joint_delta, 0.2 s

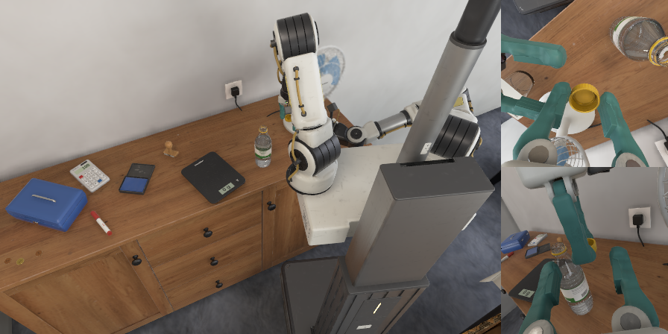R joints 40 102 57 130 -51 -42 115, 364 142 1006, 51 86 0, 86 -51 1, 51. L joints 34 18 37 127 -17 39 -16, 384 176 1018, 0 0 -100, 51 86 0, 29. Torso joints 738. Camera -539 383 1839, 65 -5 -76, -10 -99 -2

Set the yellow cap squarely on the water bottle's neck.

R479505514480514503497497 L501500500500501501498497
